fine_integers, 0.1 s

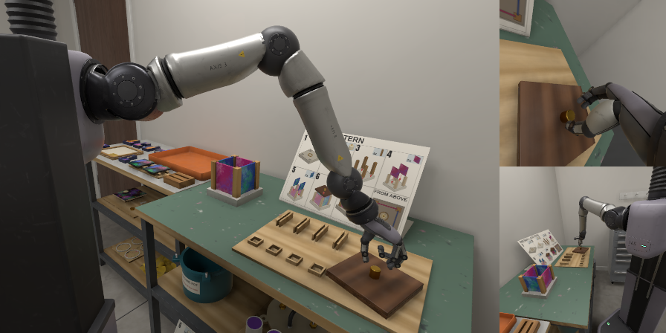R 8 -674 68, 0 0 -100, -31 -95 0, 36, tips 13 15 105, 20 64 105, 5 63 105, -9 34 56. Base. Camera -489 -350 438, 95 -6 -31, -5 -100 4
838,-67426,6768,31008,-4929,10,3585,1292,1513,10464,1973,6374,10537,495,6343,10493,-866,3402,5558,0,0,0

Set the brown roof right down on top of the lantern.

980,-67482,6765,31008,-4929,11,3569,1304,1492,10465,1977,6384,10537,448,6431,10486,-866,3401,5567,16,-4,4
